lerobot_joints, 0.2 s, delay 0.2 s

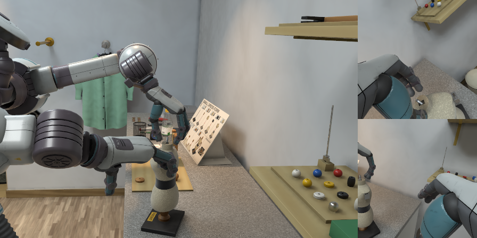R joints -16 98 40 98 140 -44 -22, 680 -447 323, 9 52 -85, 88 35 31, 119, tips 21 -14 152, 30 130 154, 6 130 155. L joints 127 21 -92 102 69 -83 79, 715 -109 318, -1 0 -100, -100 7 1, 39, tips 21 -28 153, 33 -88 155, 9 -88 155. Torso joints 494. Base. Camera 804 -1164 660, -5 97 -25, 100 7 5
{"right_j1.pos": -16.3, "right_j2.pos": 97.6, "right_j3.pos": 40.0, "right_j4.pos": 97.9, "right_j5.pos": 139.7, "right_j6.pos": -44.3, "right_j7.pos": -22.4, "right_grip.pos": 100, "right_thumb_x.pos": 21.3, "right_thumb_y.pos": -13.6, "right_thumb_z.pos": 151.9, "right_index_x.pos": 29.9, "right_index_y.pos": 129.6, "right_index_z.pos": 153.6, "right_middle_x.pos": 5.8, "right_middle_y.pos": 130.3, "right_middle_z.pos": 154.5, "left_j1.pos": 126.9, "left_j2.pos": 20.9, "left_j3.pos": -91.6, "left_j4.pos": 101.9, "left_j5.pos": 69.3, "left_j6.pos": -83.3, "left_j7.pos": 78.9, "left_grip.pos": 33, "left_thumb_x.pos": 21.3, "left_thumb_y.pos": -28.4, "left_thumb_z.pos": 152.8, "left_index_x.pos": 33.4, "left_index_y.pos": -87.9, "left_index_z.pos": 154.9, "left_middle_x.pos": 9.1, "left_middle_y.pos": -88.1, "left_middle_z.pos": 154.9, "t1.pos": 493.7, "forward.pos": 0.0, "left.pos": 0.0, "turn_left.pos": 0.0}

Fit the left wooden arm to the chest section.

{"right_j1.pos": -16.3, "right_j2.pos": 97.6, "right_j3.pos": 40.0, "right_j4.pos": 98.0, "right_j5.pos": 139.6, "right_j6.pos": -44.3, "right_j7.pos": -22.3, "right_grip.pos": 100, "right_thumb_x.pos": 21.2, "right_thumb_y.pos": -13.5, "right_thumb_z.pos": 151.9, "right_index_x.pos": 30.0, "right_index_y.pos": 129.5, "right_index_z.pos": 153.6, "right_middle_x.pos": 5.7, "right_middle_y.pos": 130.2, "right_middle_z.pos": 154.5, "left_j1.pos": 127.3, "left_j2.pos": 29.4, "left_j3.pos": -91.4, "left_j4.pos": 106.6, "left_j5.pos": 70.0, "left_j6.pos": -82.3, "left_j7.pos": 75.3, "left_grip.pos": 32, "left_thumb_x.pos": 21.3, "left_thumb_y.pos": -28.9, "left_thumb_z.pos": 152.5, "left_index_x.pos": 33.1, "left_index_y.pos": -87.0, "left_index_z.pos": 154.9, "left_middle_x.pos": 9.1, "left_middle_y.pos": -86.8, "left_middle_z.pos": 154.3, "t1.pos": 493.6, "forward.pos": 0.0, "left.pos": -0.1, "turn_left.pos": 0.0}
